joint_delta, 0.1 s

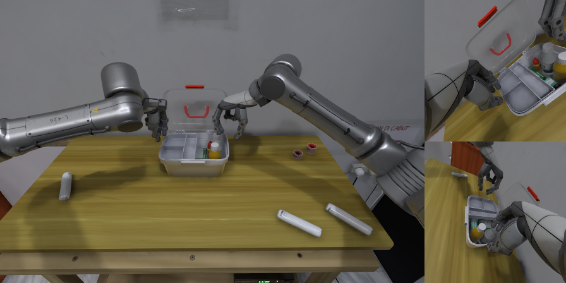R joints 67 35 -42 98 77 -75 7, 674 5 909, -4 9 -100, 45 89 6, 37, tips 14 24 134, 26 78 135, 7 77 135, -11 44 71. L joints 64 63 -56 119 54 -80 66, 669 222 893, -1 0 -100, -100 5 1, 18, tips 16 -34 134, 25 -68 136, 6 -68 136, -11 -44 72. Torso joints 561. Base. Head 5 37. Camera 143 8 1274, 80 7 -60, 9 -100 0

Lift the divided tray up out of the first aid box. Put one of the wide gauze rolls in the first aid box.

R479527521523569487399500t500500500i500500500m500500500r500499499 L521441476480461452570501t500500500i500500500m500500500r500501500 B500500500 E500500
